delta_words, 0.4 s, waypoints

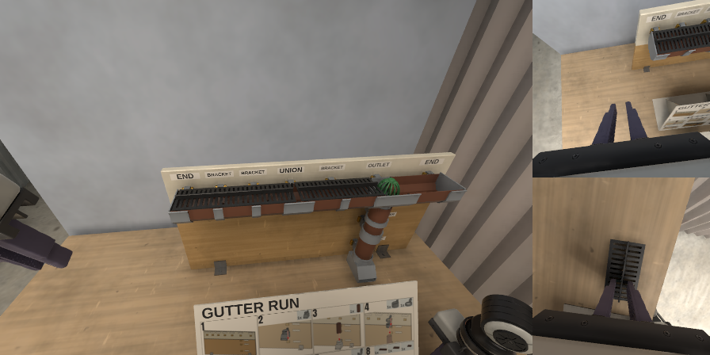R 382 634 162, 0 100 0, 17 1 -99, 26. L -312 264 195, -4 94 34, 99 1 11, 22. Base. Camera 658, 0 54 84, 100 0 0

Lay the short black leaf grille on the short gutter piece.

R down 1 near 1 tipaway 0 close 26 L right 0 B500500500
